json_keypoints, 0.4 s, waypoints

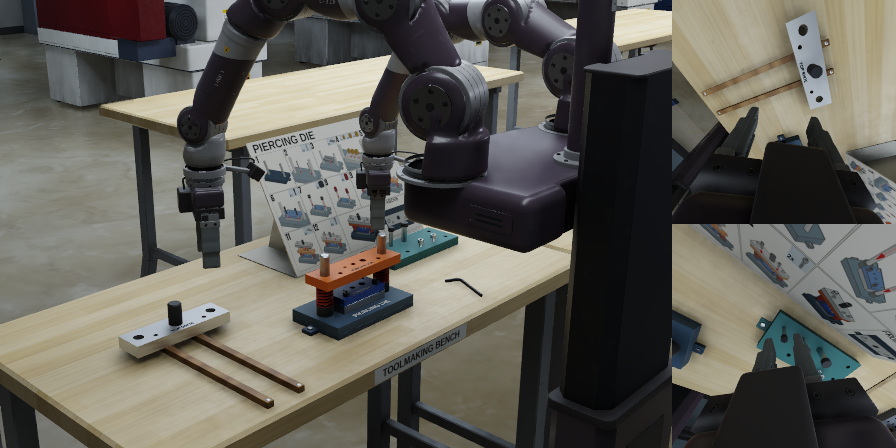R 531 -206 90, 0 0 -100, 70 -71 0, 27. L 452 316 185, 1 0 -100, 85 -52 1, 70. Base. Camera -702 1198 736, 66 -68 -33, -72 -69 0
{"right": {"points": [531.4, -205.9, 210.0, 514.5, -189.3, 89.9, 547.9, -223.1, 90.0]}, "left": {"points": [450.5, 315.7, 304.6, 489.8, 292.2, 184.9, 413.2, 339.4, 184.4]}, "base": [0.0, 0.0, 0.000]}

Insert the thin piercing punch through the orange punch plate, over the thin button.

{"right": {"points": [530.9, -206.3, 190.8, 514.1, -189.9, 70.8, 547.1, -223.3, 70.8]}, "left": {"points": [450.7, 315.8, 304.6, 490.0, 292.3, 184.9, 413.4, 339.5, 184.3]}, "base": [-0.1, 0.0, 0.000]}
